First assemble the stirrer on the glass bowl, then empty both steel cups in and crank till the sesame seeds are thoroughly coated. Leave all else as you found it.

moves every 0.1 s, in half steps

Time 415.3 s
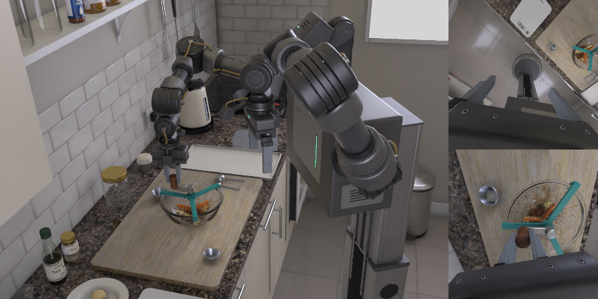C528 R445726610500600501599500486026e465634662 L512653513500600500480500598110e535579452

R500500500
hold
hold
hold
hold
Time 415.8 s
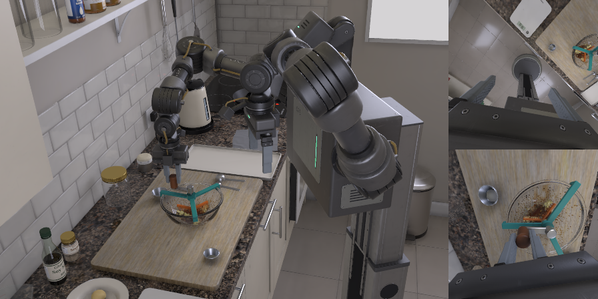C528 R445727610500600500599500486026e465634662 L512653514500600500480500598110e535579452

hold
hold
hold
R505500510
R512500523
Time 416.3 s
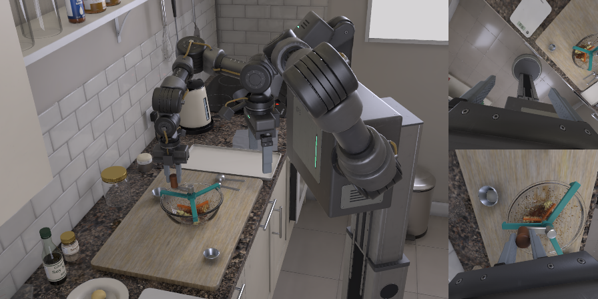C528 R446727610500600500599500486026e465634663 L512653513500600500480500598110e535579452

R527500540
R544502548
R568502548
R588502533
R598500504e512496519
